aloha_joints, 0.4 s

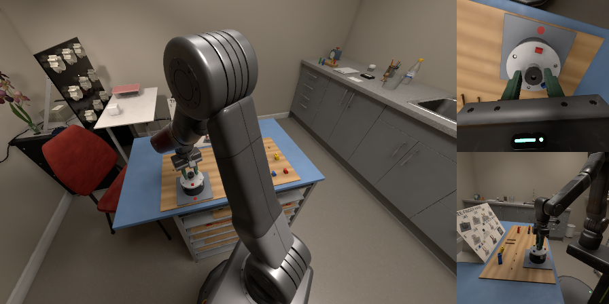R joints -79 33 95 0 52 -166, 211 427 111, 0 -1 -100, -90 43 -1, 38. Torso joints 469. Base. Head 31 43. Camera -99 46 675, 62 38 -68, 52 -85 0
[-1.376, 0.583, 1.651, -0.004, 0.914, -2.894, 0.34, 0.469, 0.000, 0.000, 0.000, 0.549, 0.749]

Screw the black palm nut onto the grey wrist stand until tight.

[-1.377, 0.583, 1.651, -0.003, 0.913, -2.886, 0.00, 0.469, 0.000, 0.000, 0.000, 0.548, 0.749]
